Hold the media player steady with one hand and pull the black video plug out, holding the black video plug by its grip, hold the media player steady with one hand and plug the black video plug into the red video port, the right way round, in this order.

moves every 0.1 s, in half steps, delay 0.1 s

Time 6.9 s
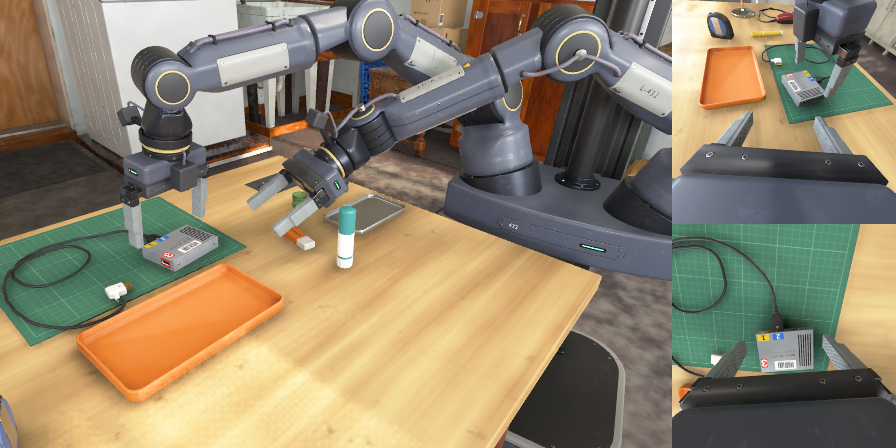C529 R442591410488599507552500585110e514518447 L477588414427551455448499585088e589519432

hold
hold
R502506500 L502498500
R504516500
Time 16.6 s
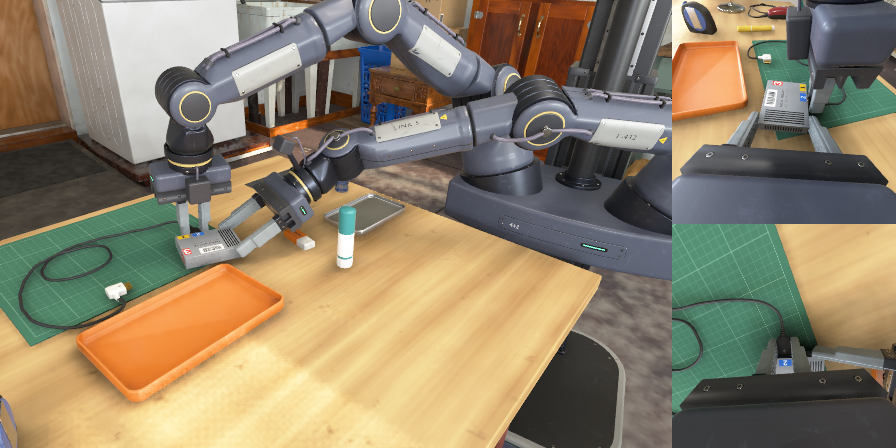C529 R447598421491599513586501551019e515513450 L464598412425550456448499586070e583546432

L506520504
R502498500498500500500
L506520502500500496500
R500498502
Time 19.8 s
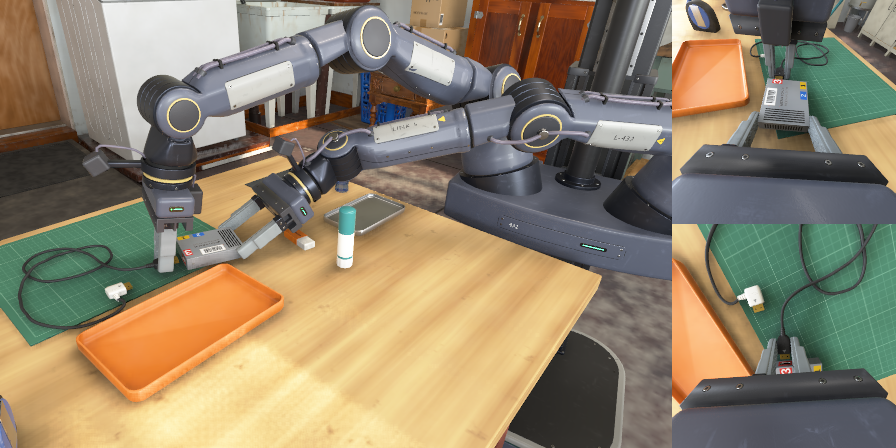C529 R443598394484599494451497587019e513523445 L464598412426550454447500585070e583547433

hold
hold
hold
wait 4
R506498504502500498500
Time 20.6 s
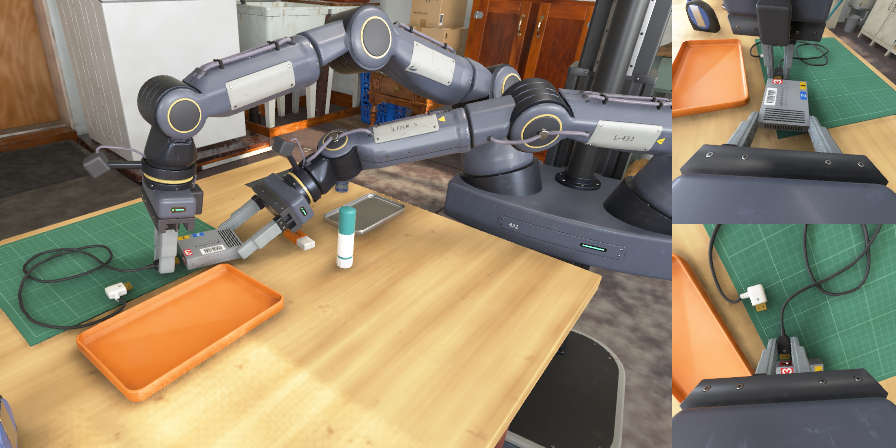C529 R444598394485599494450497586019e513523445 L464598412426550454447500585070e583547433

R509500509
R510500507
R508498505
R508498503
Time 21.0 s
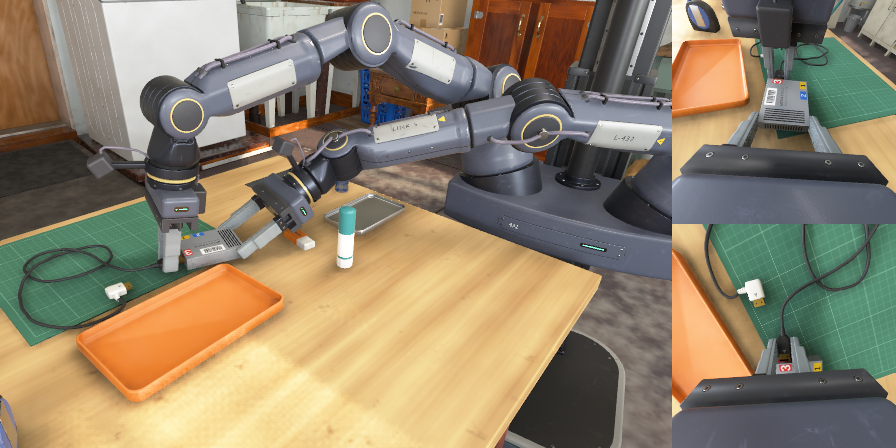C529 R445599395485599495450497586019e513522446 L464598412426550454447500585070e583547433

R508498505
R512498507500500498500 L506512500
R515500509
L504512498
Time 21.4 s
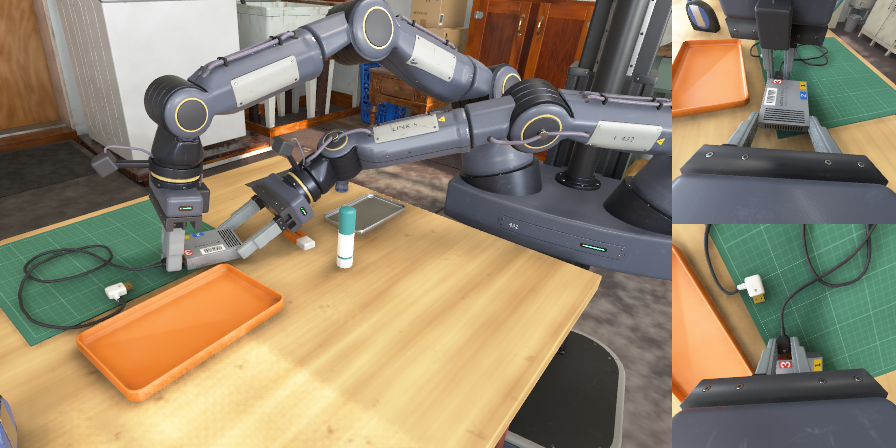C529 R446598396485599494450497586019e514519447 L464598412427550454447500585070e583547433

R512500507
hold
L504512498500502498500
hold
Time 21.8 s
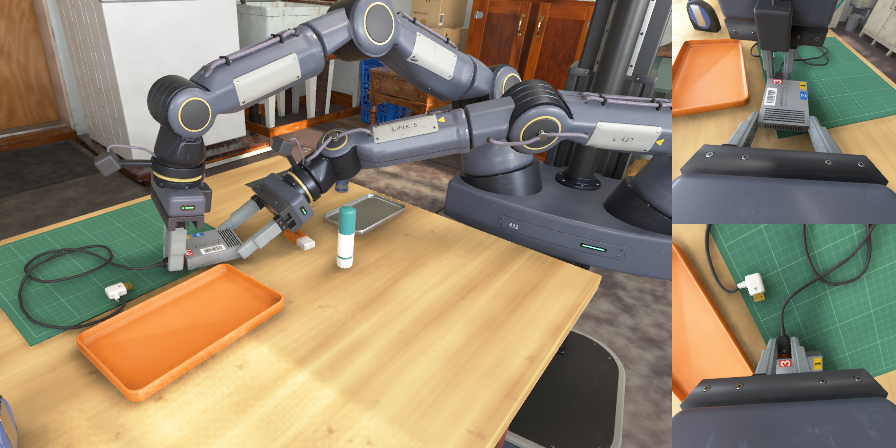C529 R446598396485599494449498586019e514519447 L464598412427550454447500585070e583547433

hold
R517500511504500496500 L502512496
R523502516504500494500 L500512496
R527502518505500492500 L498510494
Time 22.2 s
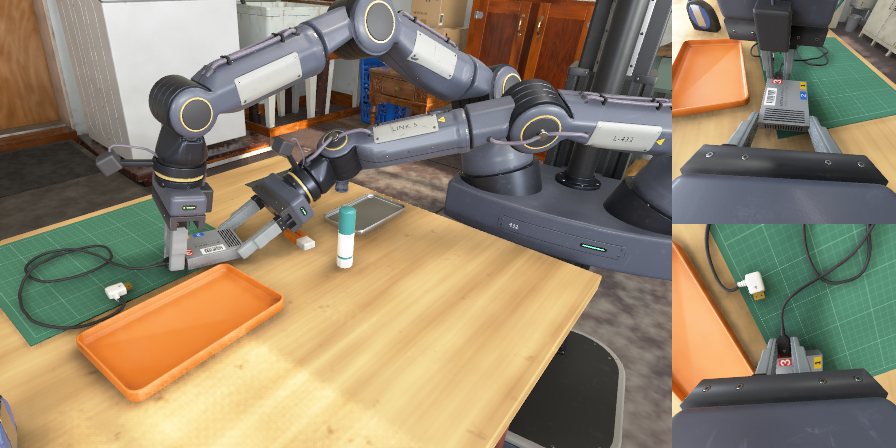C529 R447598396484599494449497586019e514517448 L464598412427550454447500585070e583547433

R527504520507500490500 L497510492
hold
R519504511
R508504505504502496500 L505508492
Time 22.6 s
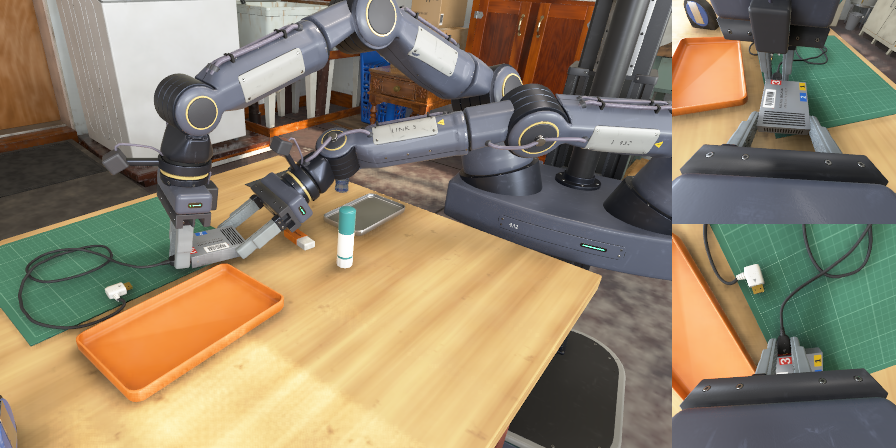C529 R448598397486599494449497586019e514516449 L464598412427551455447499585070e583549433

R498502498502502498500 L508508495
R492498495500502500500 L510506497
R488498493498500504500 L510502499
R488496493 L510500501
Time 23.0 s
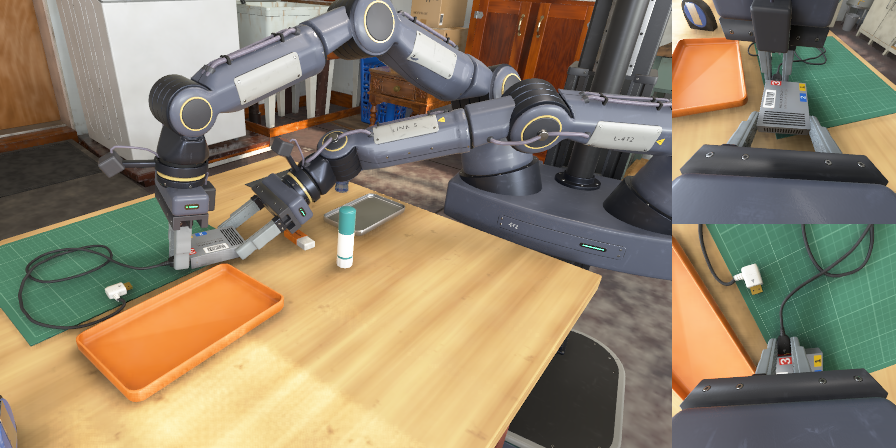C529 R448599397487599495450497586019e514518448 L464598412426550456449499586070e583547432

L510498505498498498500
R490496495
L510498507
hold
L510498507500498500500
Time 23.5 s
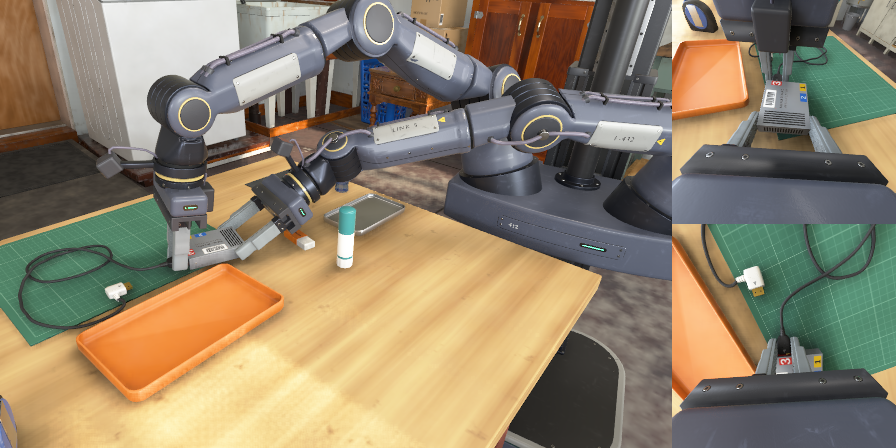C529 R448599397487599495449498586019e514519447 L464598411426550455449500586070e583546432

hold
hold
R494498498500500502500 L502496504
R496498500500500500512 L498496500500500500519
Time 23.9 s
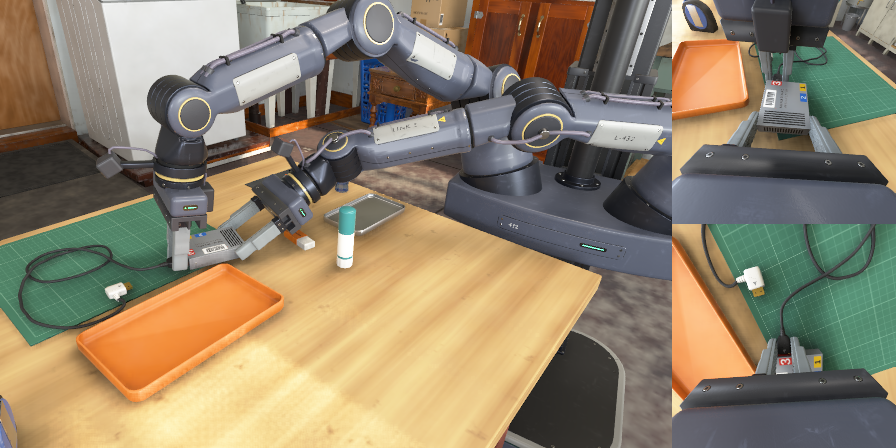C529 R447599397487599495449497586019e514519447 L464598411426550455448500586070e583547432

L500498500
R502498500 L502498500
hold
hold
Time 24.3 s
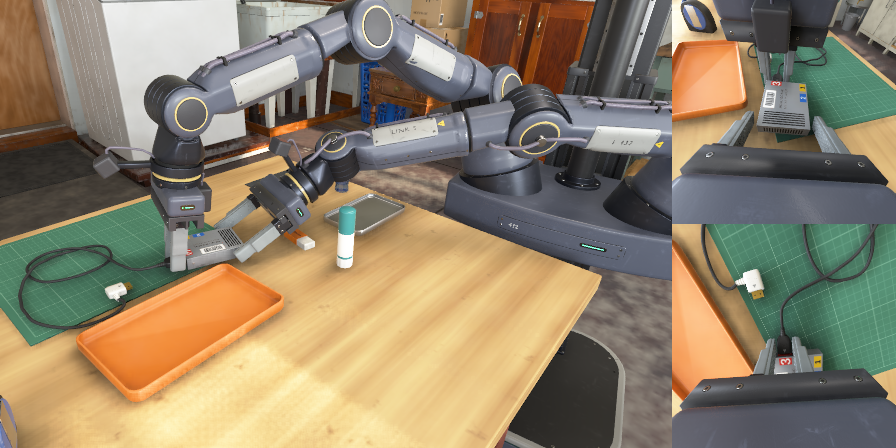C529 R447599397487599495449498586031e513520447 L463598411426550456449500586089e583549432

hold
R502496500 L504496500
R502486500 L504486500
R504474500 L506472500
R504456502 L508452503
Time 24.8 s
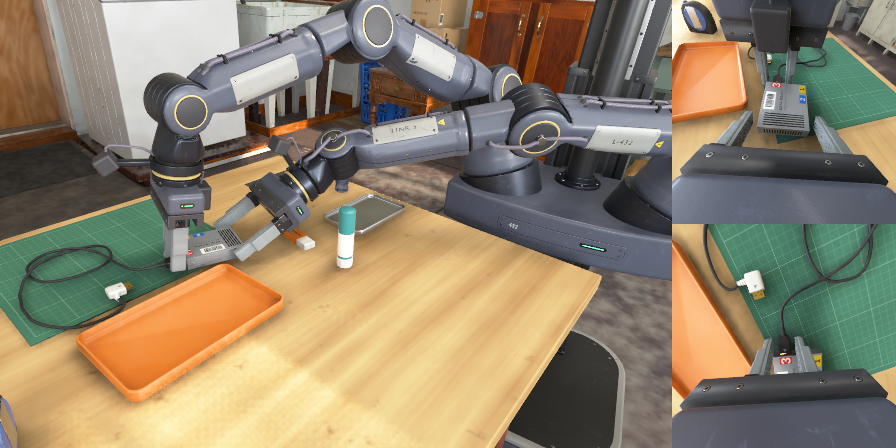C529 R447596396487599495449498586031e514519447 L463596411426550456449500586089e583547432

R502440502 L510438505
R502434500 L516432507
R502436500 L519436509
R502446500 L521448512
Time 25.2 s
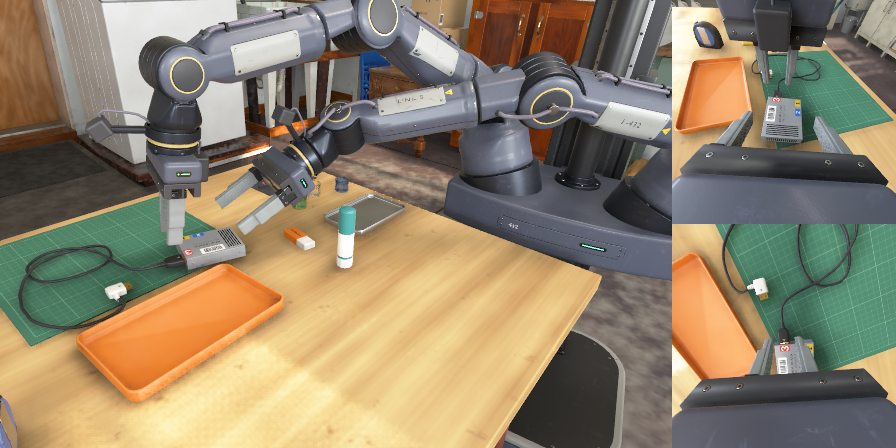C529 R447584397487599495449498586031e515515448 L465583412426550455449500586089e585533431

R502460500 L517462511
R504478500 L512480505
hold
hold
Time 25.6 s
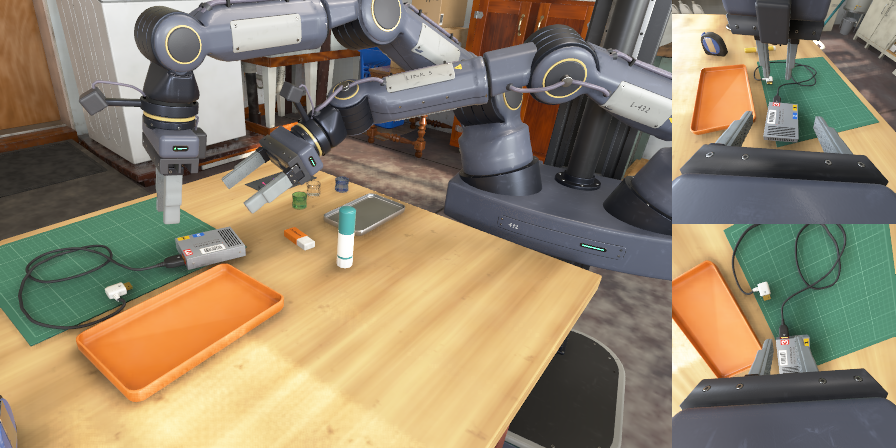C529 R447579396487599495449498586031e516514448 L468578414426550456449500586089e586527431

hold
R502520502 L496516498
R502542502498500500500 L492536493
R502560502 L490556493
R502564502496500500500 L492558493
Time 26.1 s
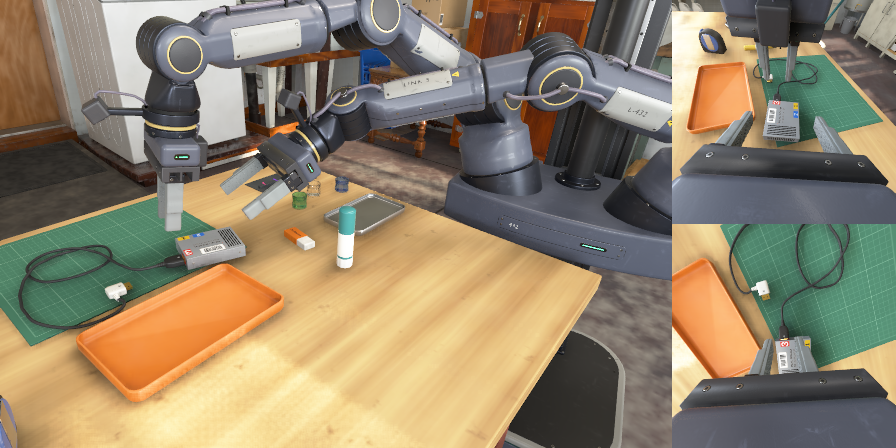C529 R447585397488599495449498586031e515515448 L466583413426550455449500586089e585534431

R504558500 L496554498
R504544502 L500542498500502502500
R502530502 L502528500
R502520502 L502518500
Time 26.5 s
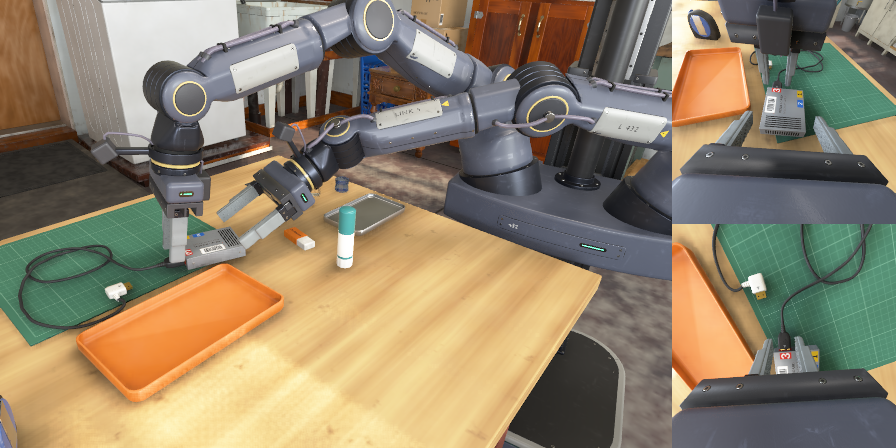C529 R447596397488599493449500586031e514518448 L465594412425550456449500586089e583541432

R502510500 L504510500
L504504500
hold
R502498500
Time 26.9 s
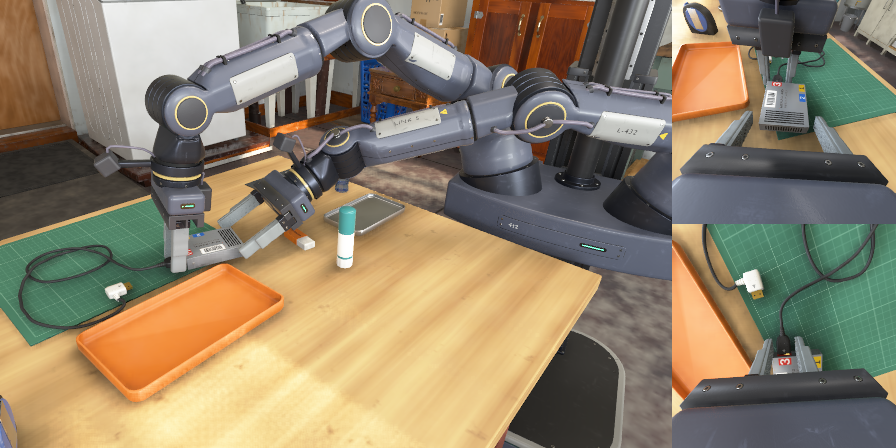C529 R447599397488599493449500586031e513519448 L464596412425550456449500586089e583543432

hold
R504498500500500500469 L504498500500500500460
L504498500500500500460
L504498500500500500460
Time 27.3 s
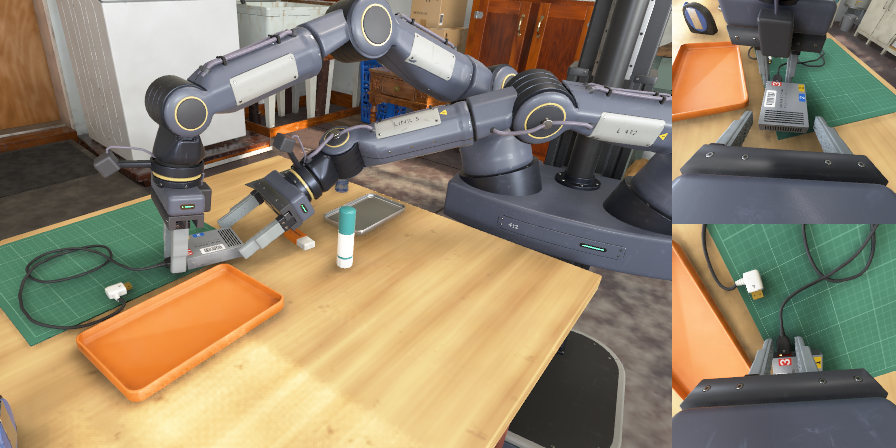C529 R447599397488599493449500586031e513519448 L465596412425550456449500586089e583543432

hold
hold
L504498500500500500460
L504498500500500500490
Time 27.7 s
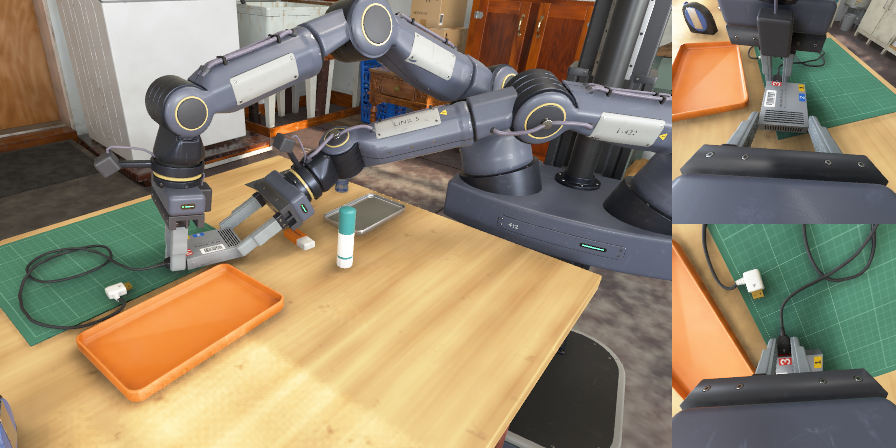C529 R447599397488599493449500586019e513519448 L465597412425550456449500586070e583543432

L504498500500500500490
L504498500500500500490
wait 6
R510498505500500498500 L502502498
R515498509 L500506496
R521500514502500494500 L498506494
R523502516 L497506492
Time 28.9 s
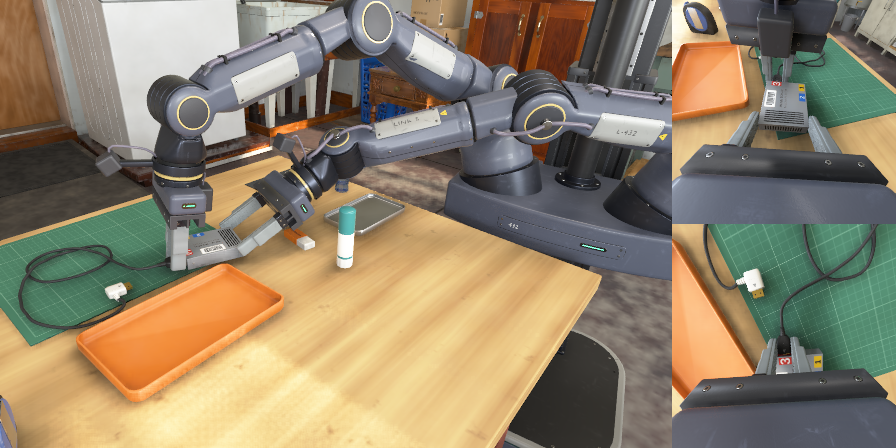C529 R447598397487599492449500586019e514517449 L465597412425550456449500586070e583544432

R523504516507500492500
R515500511 L499504490498500500500
R506500502504500496500 L503500492
R496498498500502500500 L506498496
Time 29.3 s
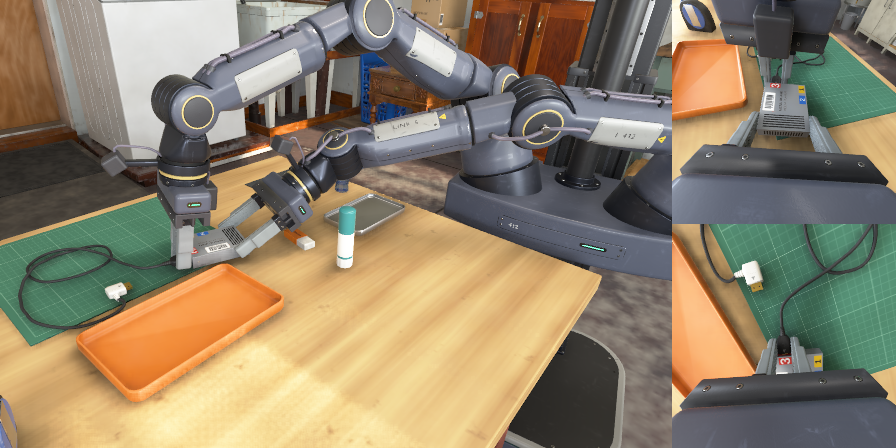C529 R449599398489599493449500586019e514517449 L464597412426551456449500586070e583545432

R492498495 L506496498
R490496497 L508496501
R492496497
hold
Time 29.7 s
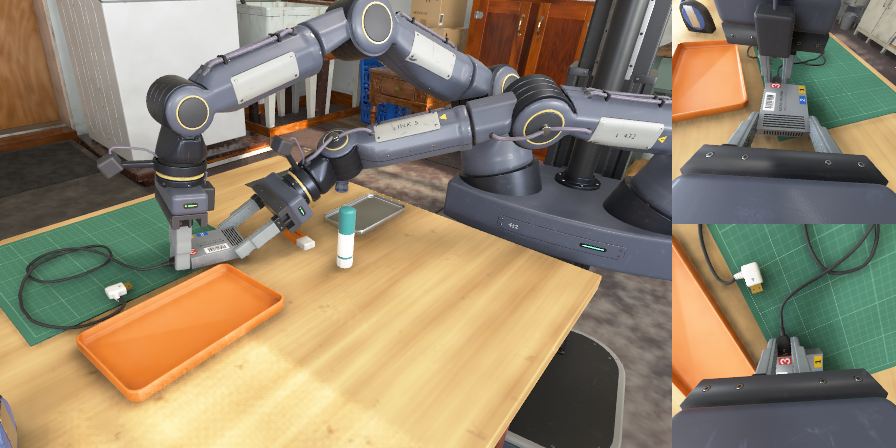C529 R448599397490599494450500587019e513519448 L464597411425550457450500587070e583545432

hold
R496498500500500502500 L502496504
R496498500500500500500 L496498502500500500500
R496498500 L494498500
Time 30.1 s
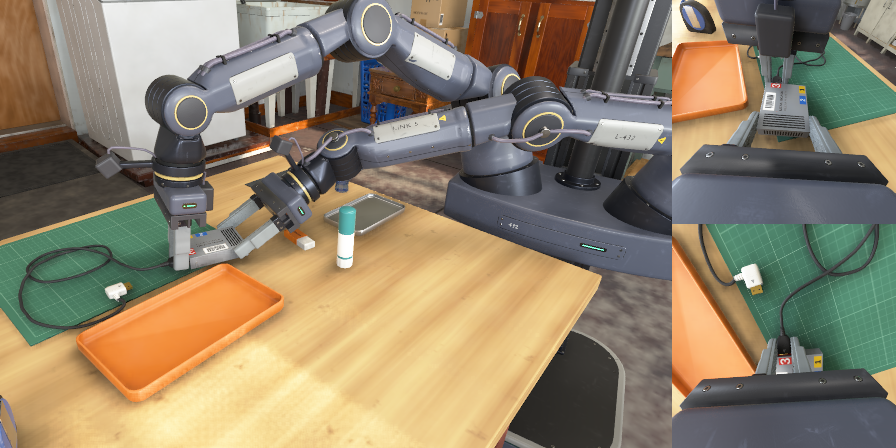C529 R448599397490599494450500587019e513520448 L463597411425550457450500586070e583547432

R498498500 L494498500
L498498500
R504498500
hold
